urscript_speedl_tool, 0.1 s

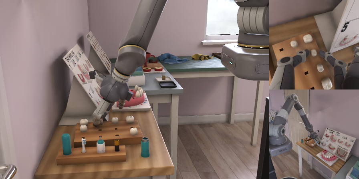R -130 384 938, -44 88 19, 31 -5 95, 29, tips 0 -27 176, 30 124 157, 0 25 178, -30 125 157. Base. Camera 435, 0 28 96, 100 2 0

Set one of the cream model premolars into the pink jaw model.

speedl(in_tool([0.000, 0.000, 0.000, 0.00, 0.00, 0.00]), a=5)
rq_move(214)
set_thumb([0.000, 0.033, -0.001])
set_index([0.000, 0.000, 0.000])
set_middle([0.000, -0.041, 0.001])
set_ring([0.000, 0.000, 0.000])
set_base([0.000, 0.000, 0.00])
